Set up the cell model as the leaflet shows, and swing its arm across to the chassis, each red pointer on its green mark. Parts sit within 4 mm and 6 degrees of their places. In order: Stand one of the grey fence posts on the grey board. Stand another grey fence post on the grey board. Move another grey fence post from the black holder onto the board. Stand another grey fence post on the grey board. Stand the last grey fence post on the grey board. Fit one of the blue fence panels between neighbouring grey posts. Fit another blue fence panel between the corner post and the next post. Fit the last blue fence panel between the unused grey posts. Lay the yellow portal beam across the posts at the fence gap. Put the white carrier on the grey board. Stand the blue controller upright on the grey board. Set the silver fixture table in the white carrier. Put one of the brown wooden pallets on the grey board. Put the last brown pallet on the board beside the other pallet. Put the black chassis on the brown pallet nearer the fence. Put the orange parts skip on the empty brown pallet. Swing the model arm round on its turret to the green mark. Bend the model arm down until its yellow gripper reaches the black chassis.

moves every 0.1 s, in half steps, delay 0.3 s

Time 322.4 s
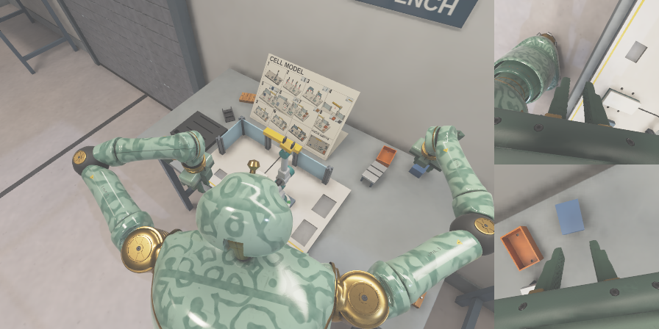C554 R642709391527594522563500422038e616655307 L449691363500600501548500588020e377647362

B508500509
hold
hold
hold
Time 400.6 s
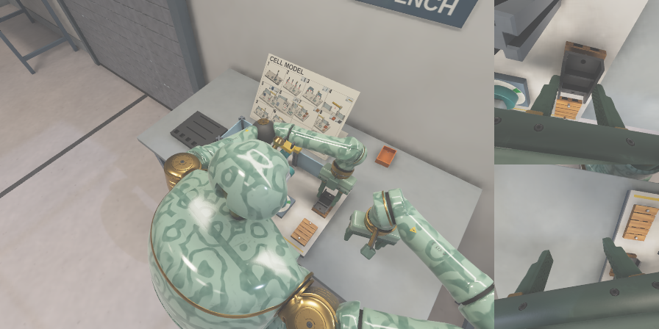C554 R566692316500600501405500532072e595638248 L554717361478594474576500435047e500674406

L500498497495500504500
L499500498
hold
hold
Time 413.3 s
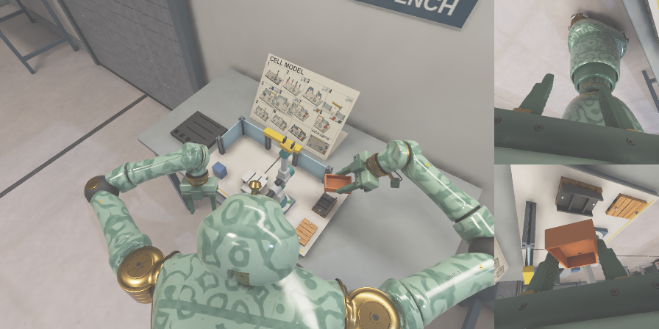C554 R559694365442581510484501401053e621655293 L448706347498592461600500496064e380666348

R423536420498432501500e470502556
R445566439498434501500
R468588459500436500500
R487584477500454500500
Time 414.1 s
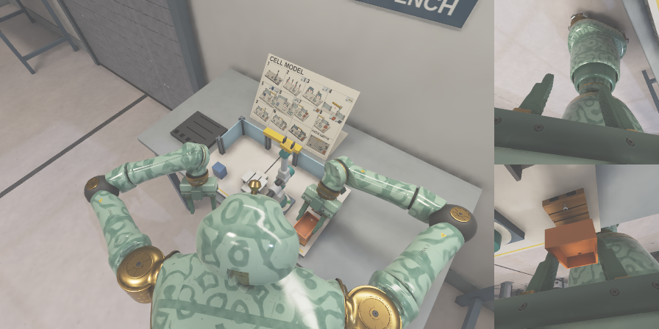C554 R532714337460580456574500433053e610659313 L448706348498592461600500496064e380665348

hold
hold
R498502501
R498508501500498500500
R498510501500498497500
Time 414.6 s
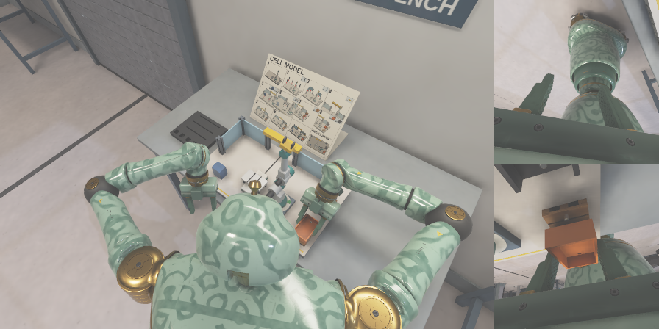C554 R532717336462581456576500435053e609661315 L448706347498592461600500496064e380665348

R498510501
R498510501
R500510500
R502508499
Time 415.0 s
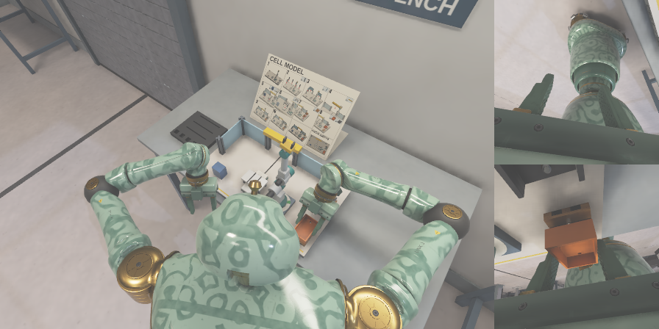C554 R531719337463581455576499435053e608661315 L448706347498592461600500496064e380665348

R500510500
R500510500
R499508498
hold
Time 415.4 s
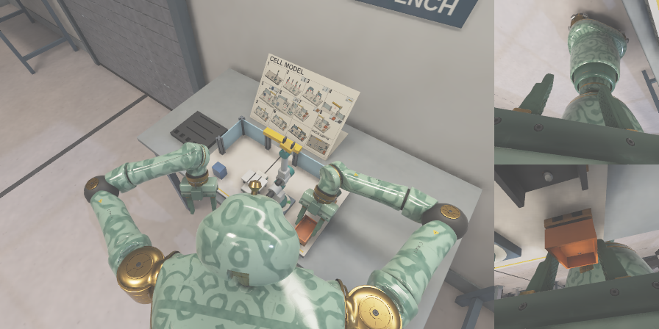C554 R532721337463581455576499435053e607662316 L448706347498592461600500496064e380665348

hold
R499502498500498500517
R499500498
hold
hold
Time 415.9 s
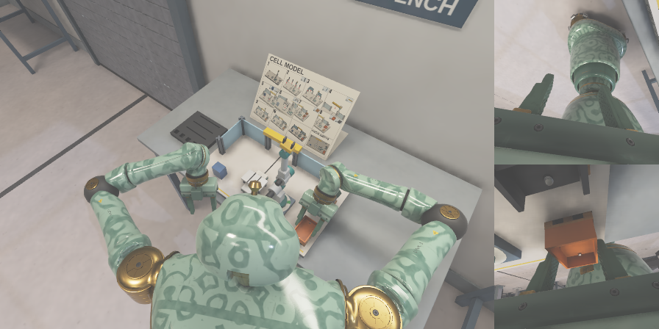C554 R531722337463582456576500435053e607663316 L448706347498592461600500496064e380665348

R502498499
hold
hold
hold
R499496498 L499496498
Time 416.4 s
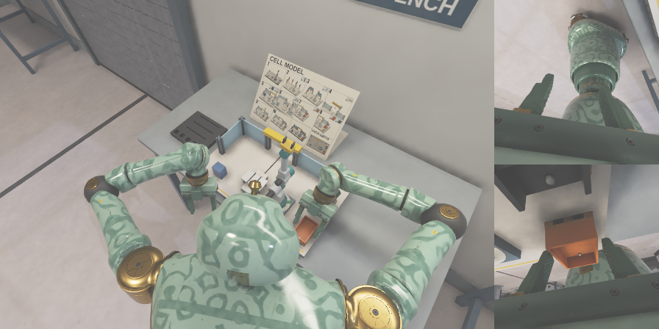C554 R531722337463582455577500436070e607663316 L448706347498592461600500496064e380665348

R499488498e499490498 L499488498e499488498
R499478498e498482494 L500478497e501474494
R500470497e495476491 L500470497e501462492
R500462497e494468489 L500462497e501454489
R500454500502500499500e493460488 L499454498502500499500e501450489
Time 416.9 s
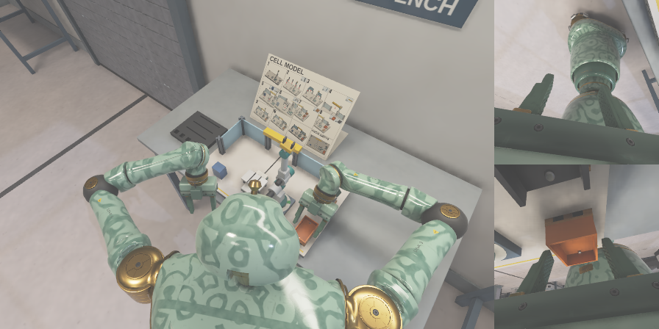C554 R531720337463582455577500436070e607662316 L447704347498592461600500496064e380664348

R500446500e494456489 L499446498e501446489
R499452498e494460489 L500452497e504450492
R499460498e493462491 L502460499e504454492
R500458500e493460491 L500458500e504454492
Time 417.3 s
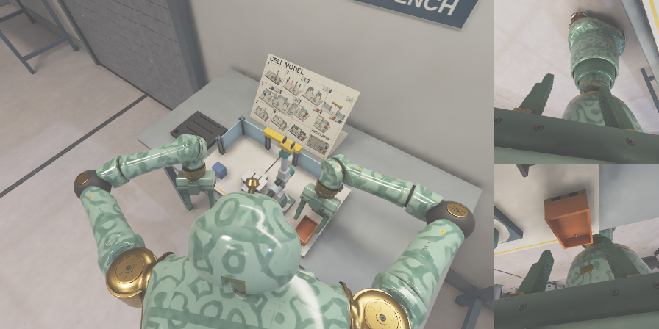C554 R532711337463582456577500436070e606655314 L447694347499592462600500495064e380654346

R500458500e493458491 L499458498e503456490
R500458497e493458491 L499458498e503454490
R500456497e494456492 L500456500e504452492
R500458500e494460492 L500458500e504456492
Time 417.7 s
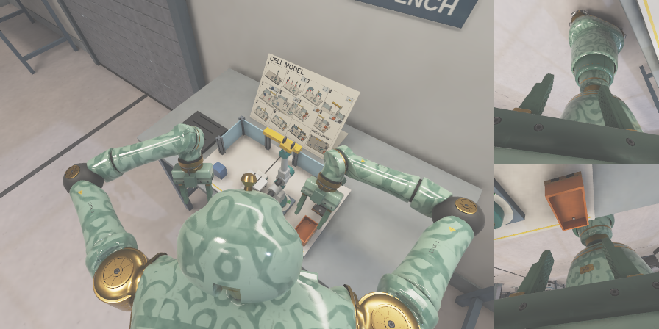C554 R531700337463582456577500436070e604646312 L447684347499592462600500495064e380643344

R500460500e494460492 L500458500e504456492
R500462500e492458493 L500460500e504456492
R500456500e492456493 L499458498e504454492
R500454500e494456492 L499456498e502454493
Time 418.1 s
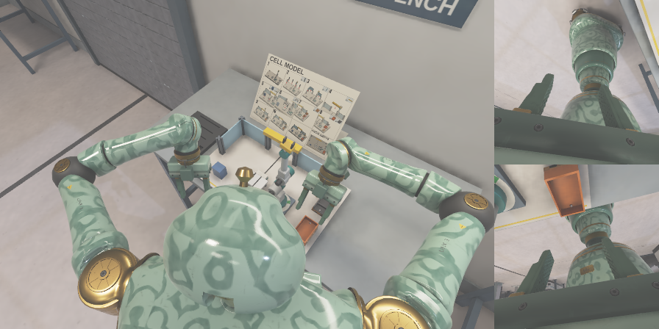C554 R531691337463582456577500436070e603636310 L447675347499592462600500495064e381633342

R499458498e495458494 L500458500e504456495
R499464498e495464494 L502464499e504460495
R500462500e495462494 L502462499e504460495
R500462500e494460495 L499462498e504458495
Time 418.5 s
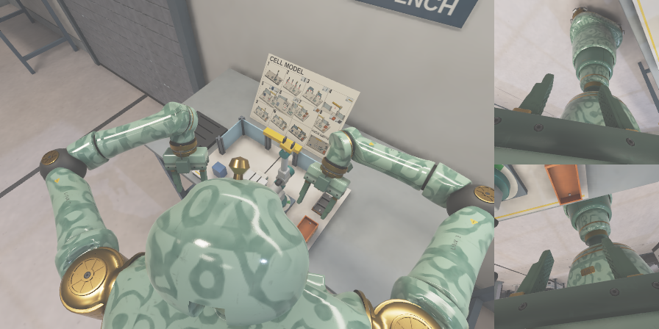C554 R531682337463582456577500436070e601627308 L447666347499592462600500495064e382623340

R500460500e494460495 L499460498e504458495
R500460500e495460494 L500458500e504456495
R502460499e495458494 L500460500e504454495
R502466499e495462496 L500466500e504460495
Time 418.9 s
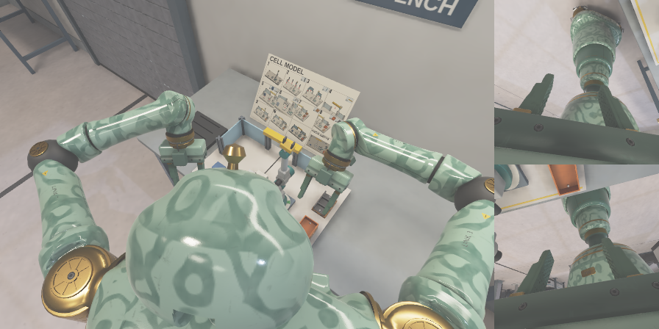C554 R531674337463582456577500436070e600618307 L447657347499592461600500495064e382614339

R500472500e495468496 L500472500498500501500e503466498
R499482498e496482498 L499484498e502478499
L500492500
R500498500
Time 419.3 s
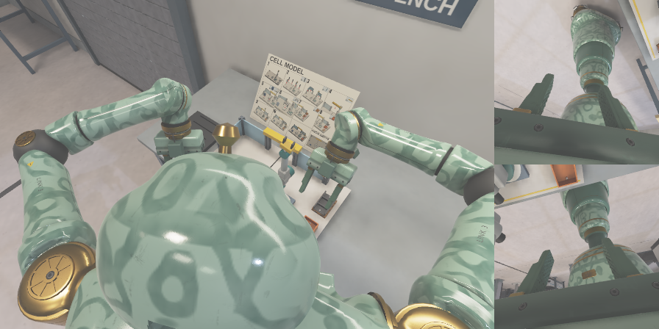C554 R532665337463582456577500436070e599609306 L448649347498592461600500496064e383604337

hold
hold
L499498498
R505498496 L505498496502498499484
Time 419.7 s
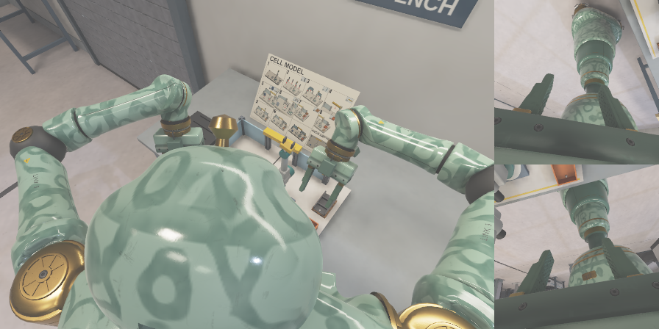C554 R531664337463582456577499436070e598607306 L448648348498592461600500495064e384601337

R541498481498500501500 L547492489507488499500
R581498460 L596482476513478500500
R591498454 L622476468516474501500
R576500461 L627478467517472502500
R542498480500500500500 L621478470517470502500
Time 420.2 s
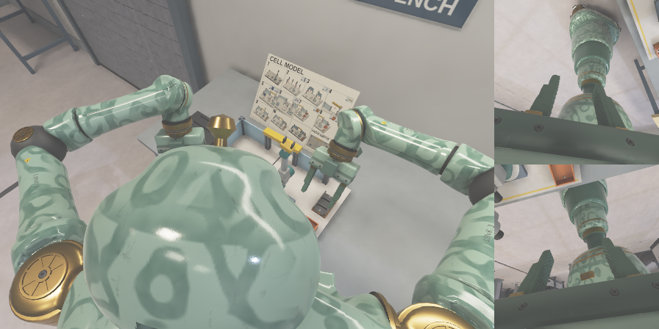C554 R535664336463582455577499436070e601607304 L451647347500593463600500500048e385601339

R512498493 L618478472516470501500
L618478472514472502500
L620476475515472503500
L614468503515470503500
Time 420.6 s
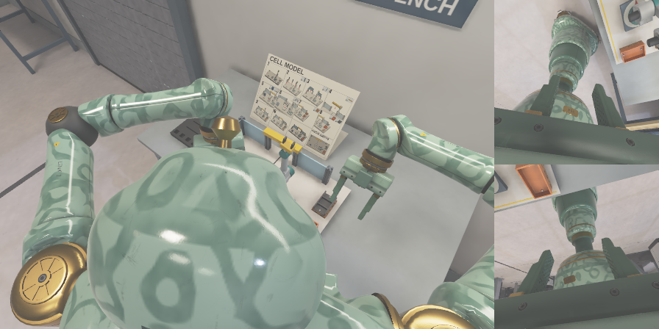C554 R551664328463582456576500436070e610605292 L478643340504597475598501520048e404596346

L599458537515470503500
L563454575515472506500
L530454604515472506500
L510458601512476506500
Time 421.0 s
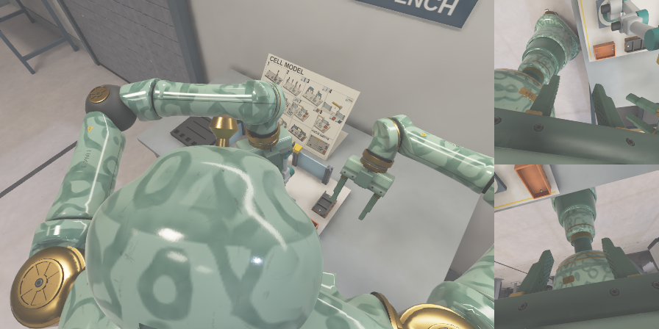C554 R551664328463582455577500436070e610605292 L504637337505599487591501541048e429586348

L502466584511480504500
L498480550508488504500
L499490518
L498496504502498499500
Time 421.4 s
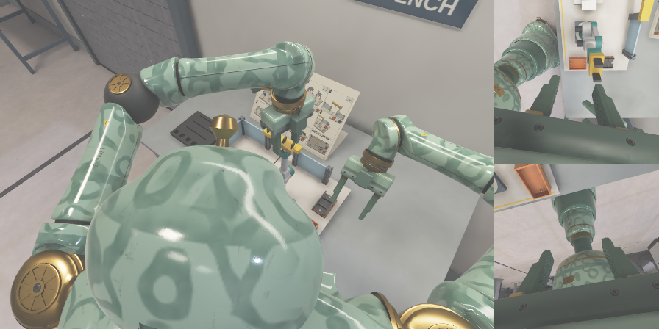C554 R551664328463582455577499436070e610605292 L513628356501600497581501559048e441578345

hold
L499502498
L502512499500492500500
L506522501500482497500
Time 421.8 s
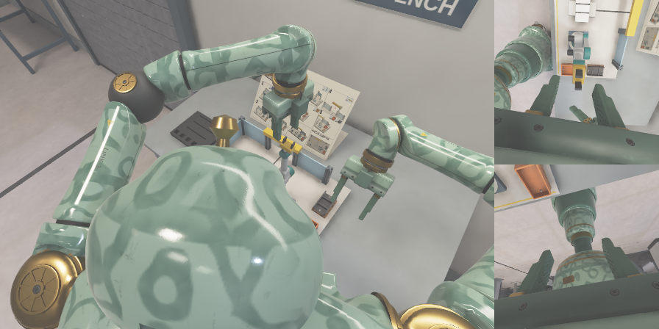C554 R551664328463582455577500436070e610605292 L514625362500600500577500563048e444577344

L506526501499478496500
L503528500499478496500
L503540500500486497500
L502552499
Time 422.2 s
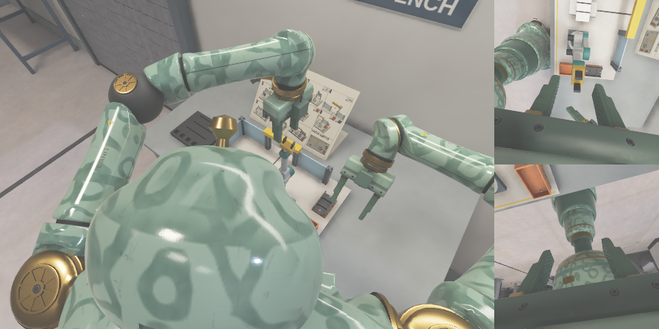C554 R551664328463582455577500436070e610605292 L514627362501600500574499567048e443578344

L500542497
L500522500500500500470
L499510498
L500506497
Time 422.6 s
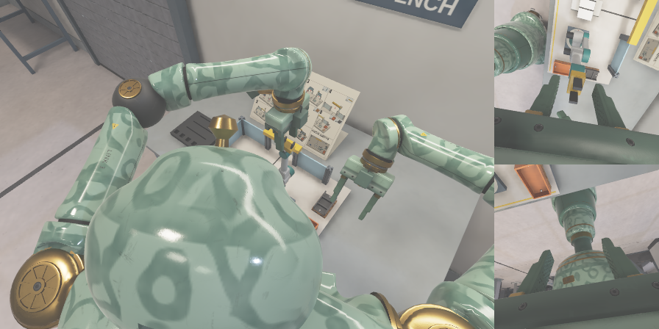C554 R551664328463582455577500436070e610605292 L515637362503600500565498576048e443583346

hold
hold
hold
hold
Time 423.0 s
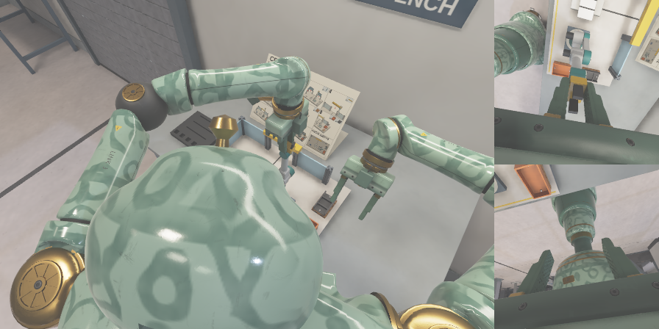C554 R551664328463582455577500436070e610605292 L515640362503600500565498576022e443585346

L499504498500512500500
L498504497500526500500
L495504496500540500500
L493504498500552500500
L493504498500556500500
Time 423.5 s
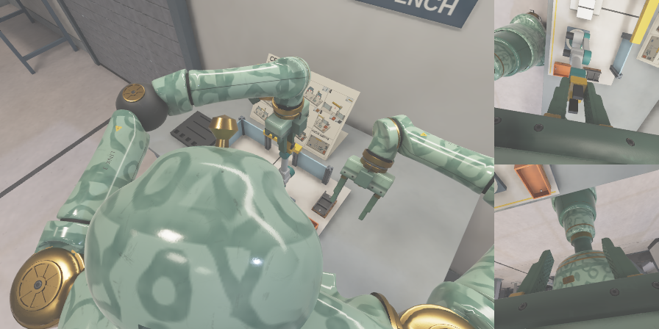C554 R551664328463582455577500436070e610605292 L515640362503600500570498572022e443585346

L493504498500556500500
L492504499500558500500
L490504500500558500500
L490504500500556500500
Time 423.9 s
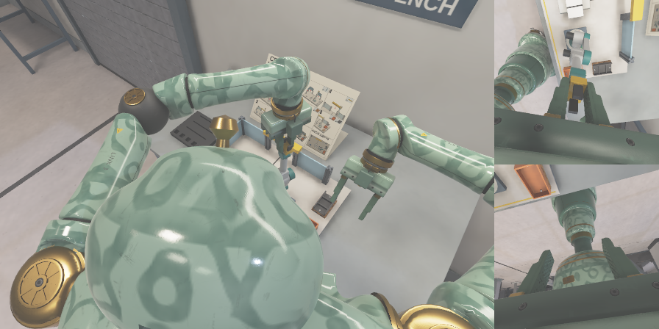C554 R551664328463582455577500436070e610605292 L514640362502600499591498541022e442589347

L491504502500556500500
L490504503500556500500
L490504503500556500500
L489504506500556500500
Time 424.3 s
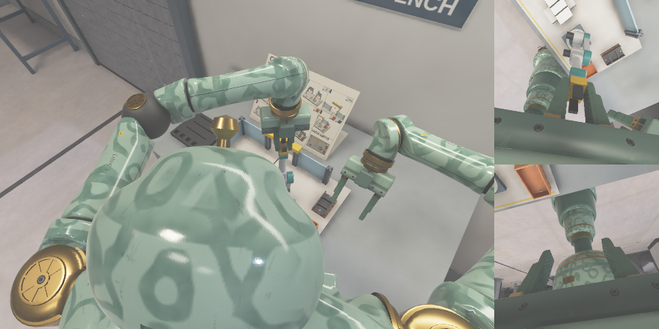C554 R551664328463582455577500436070e610605292 L513640361501600498600499499022e441593348

L489504506500558500500
L491504507500558500500
L491504507500556500500
L490504510500556500500
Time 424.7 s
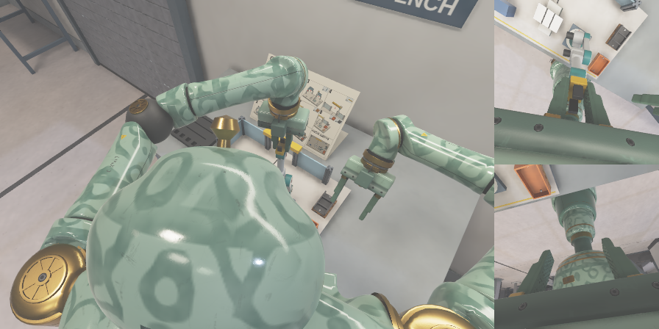C554 R551664328463582456577500436070e610605292 L512640362500600497591499458022e441597348

L490504510500556500500
L491504512500556500500
L491504512500556500500
L493504513502556499500
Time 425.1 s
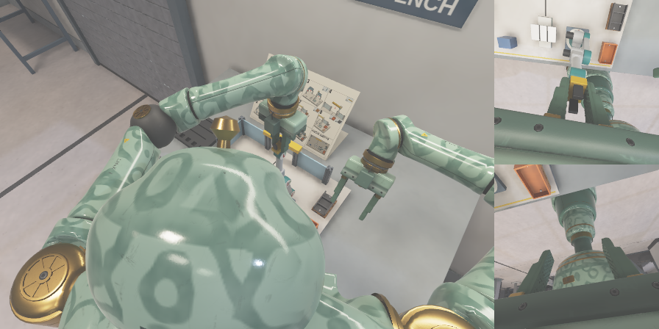C554 R551664328463582456577500436070e610605292 L511640363499600497565499424022e442601348

L495504514503556500500
L495504514501544502500
L496504511501532502500
R500500503 L496504511
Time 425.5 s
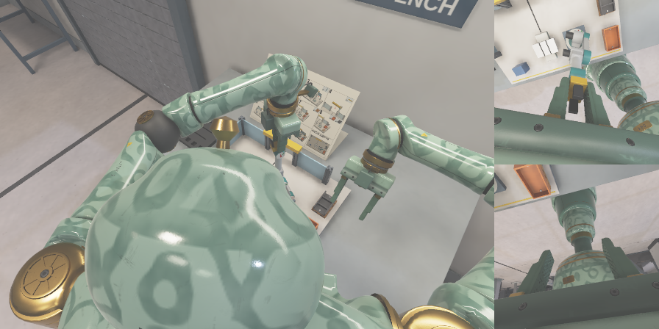C554 R551664328463582456577500436070e610605292 L510640364498600498527499404022e443604348

L497504510502506499500
hold
hold
L497502510501500502526
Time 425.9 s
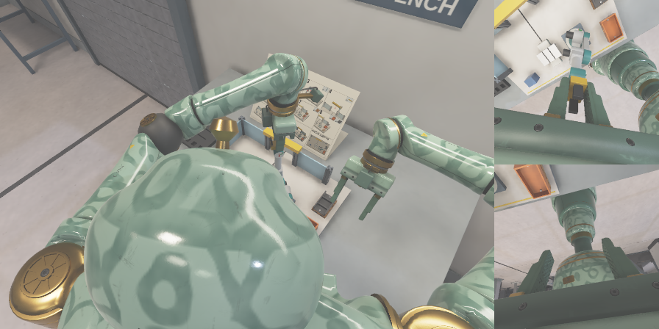C554 R551664328463582456577500436070e610605292 L510640364497600499508499400022e444606347

L497500510
hold
hold
hold
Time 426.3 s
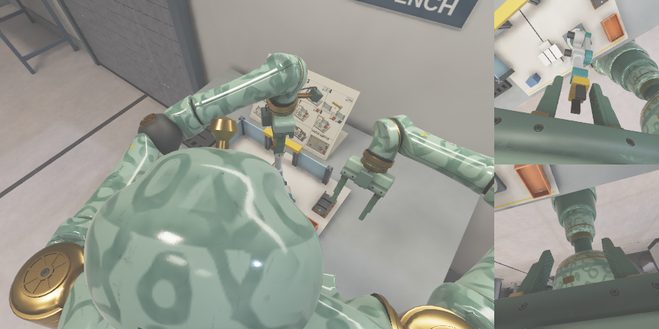C554 R551664328463582455577500436070e610605292 L510640365497600499508499400048e444606347

hold
hold
R455500482500500500492 L499456498
R414498461 L492416496500496500500e488424501
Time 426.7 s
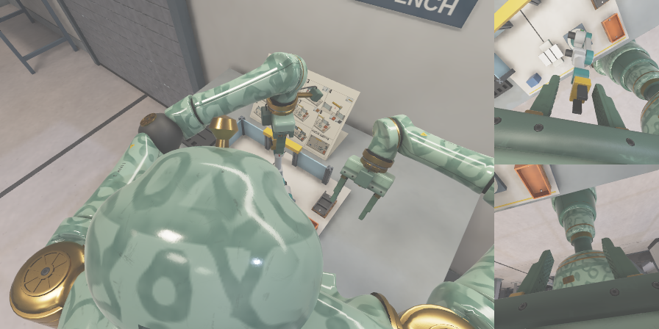C554 R551664328463582455577500436070e610605292 L510640365497600499508499400048e444606347

R410498459 L447432488502478499500e439428509
R430498468 L402470478500460497500
R458498485 L381490474499452498500
R484498495 L378498473500450500500
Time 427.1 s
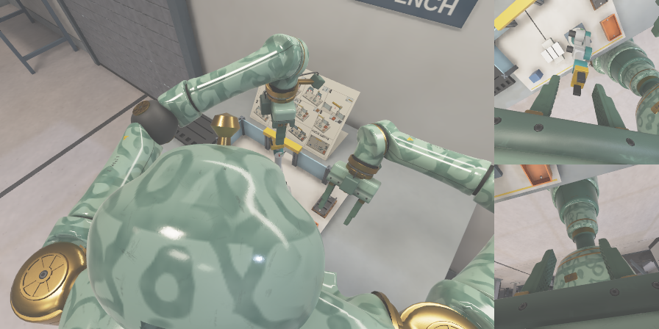C554 R540664323463582456577500436062e609606294 L508629365497600500511500401048e443598348

L383500470500452500500
L383498470498452501500
L381500471497452500500
R500500500499500498500 L380502472500452500500
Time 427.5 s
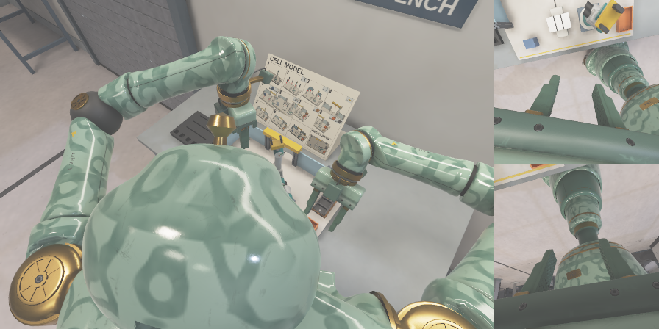C554 R532664320463582456577500436062e607608296 L482627359500600501545501411048e417591349

L395506475500458500500
L420510479498466501500
L457508488498480501500
L488502497
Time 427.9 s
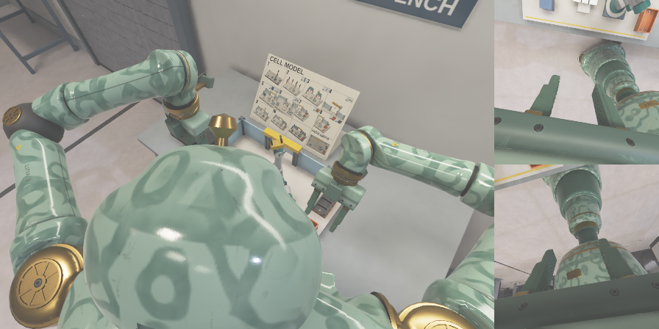C554 R532664320463582455576499436062e607608296 L457627353501600501574500432048e390588340

hold
hold
L499500498 B500500499
B497505490
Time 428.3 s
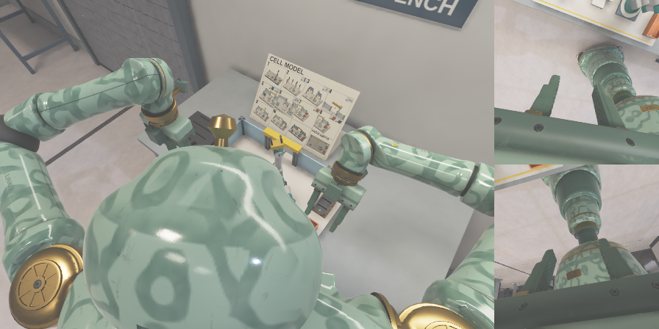C554 R532664320463582455576499436062e607608296 L449629351501600501581500442048e379589333

B493514473
B490522457
L495500496500500500500 B488528446
L496500498 B487530442
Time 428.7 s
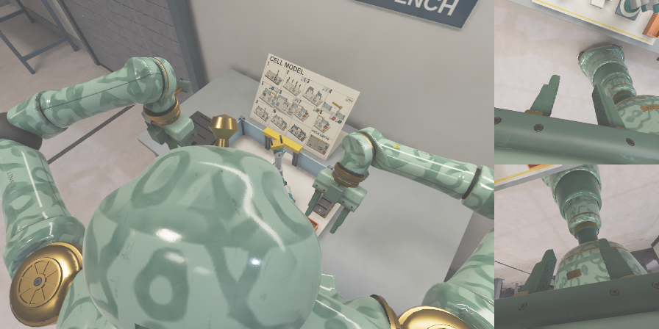C554 R533664318462581456575499434062e606608295 L450629352500600500580500440048e380589334

B488528445
B490523455
B493516469
hold
